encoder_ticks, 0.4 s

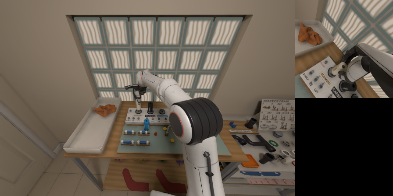R joints -30 26 78 -12 46 -13, 686 381 179, -1 -1 -100, 86 50 -1, 33, tips 21 39 176, 33 94 178, 8 93 178, -15 61 80, -31 60 72. Torso joints 494. Base. Camera 28 175 697, 80 15 -58, 19 -98 0
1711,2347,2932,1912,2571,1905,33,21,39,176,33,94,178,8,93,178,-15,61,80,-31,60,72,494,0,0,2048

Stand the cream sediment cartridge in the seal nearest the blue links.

1715,2359,2939,1934,2557,1897,18,22,52,173,32,88,176,9,87,176,-15,61,79,-30,59,73,494,0,0,2048
